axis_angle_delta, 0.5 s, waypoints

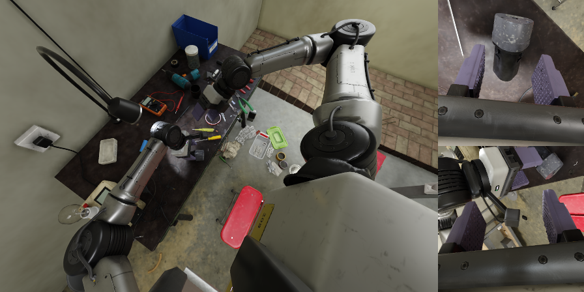R 384 -273 231, 31 62 -72, -30 -65 -69, 68. L 401 -167 81, -27 -15 -95, -49 87 0, 57. Camera 189 -48 681, 19 -31 -93, -86 -51 0

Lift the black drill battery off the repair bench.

right position: 0.0 0.0 0.0
left position: 1.5 0.8 -5.1; rotation: -0.11 0.08 0.99 0.5
